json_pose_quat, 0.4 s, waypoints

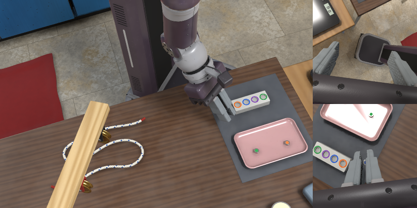R 332 -395 47, 53 -9 -84, -15 -99 0, 11. L 360 5 290, -9 -42 -90, -98 -11 15, 94. Camera 527 -905 965, -33 43 -84, 87 48 -10
{"right": {"position": [0.332, -0.395, 0.047], "rotation": [0.023, 0.957, -0.073, 0.280], "gripper": 0.011}, "left": {"position": [0.360, 0.005, 0.290], "rotation": [0.196, 0.739, -0.636, 0.106], "gripper": 0.094}}

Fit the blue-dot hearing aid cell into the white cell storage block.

{"right": {"position": [0.340, -0.376, 0.055], "rotation": [0.012, 0.959, -0.037, 0.280], "gripper": 0.009}, "left": {"rotation": [0.196, 0.739, -0.636, 0.107]}}
